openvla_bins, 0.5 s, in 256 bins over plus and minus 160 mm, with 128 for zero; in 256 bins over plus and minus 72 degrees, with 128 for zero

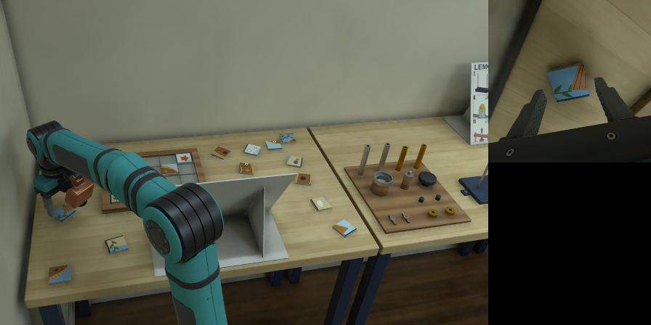R -514 120 1384, -7 79 61, 51 -49 70, 65. Base. Camera 1010, 7 -79 -61

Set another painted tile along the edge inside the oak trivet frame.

127 136 135 128 128 128 150 128 128 128
